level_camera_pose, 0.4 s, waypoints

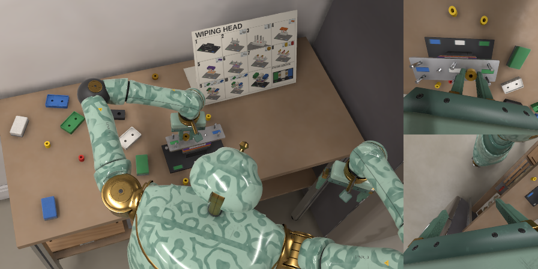R 508 1198 528, 0 100 0, -95 0 30, 110. L 75 1391 796, 0 100 0, -99 0 -13, 25. Base. Camera 1506, 8 86 50, 100 -9 0
R627800382500600500405500530110 L519848449500600500401500487025 B500500500

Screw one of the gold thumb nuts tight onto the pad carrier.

L519849449500600500410500456000
